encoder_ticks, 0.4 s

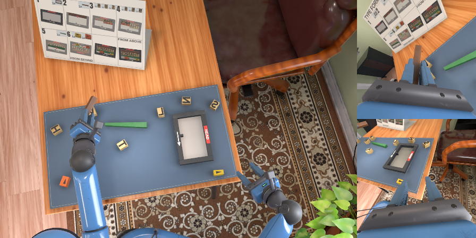R joints 18 -7 113 50 -82 116, 490 -172 850, 53 63 -57, 76 -65 0, 46. L joints 27 -8 116 5 -48 122, 526 425 877, 80 33 -50, -14 -71 -69, 19. Torso joints 623. Base. Camera 170 -10 2211, 31 8 -95, 27 -96 0
2255,1966,3332,2618,1117,3366,46,2353,1956,3365,2105,1502,3433,19,623,0,0,2048

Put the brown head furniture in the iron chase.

2255,1966,3331,2618,1117,3365,46,2281,1985,3362,2050,1479,3152,16,623,0,0,2048
